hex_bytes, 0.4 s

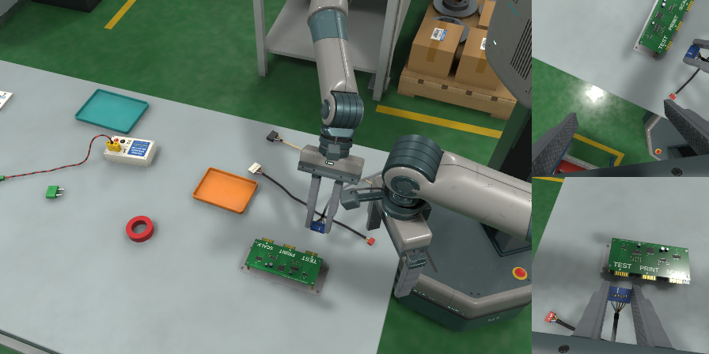R 68 971 610, -19 84 -51, -94 0 35, 31. L 177 832 452, 0 100 0, -23 0 97, 128. Camera 1056, -4 79 61, 100 5 0

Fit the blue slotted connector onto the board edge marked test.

7C6803929800800800FFF800800800800800800000
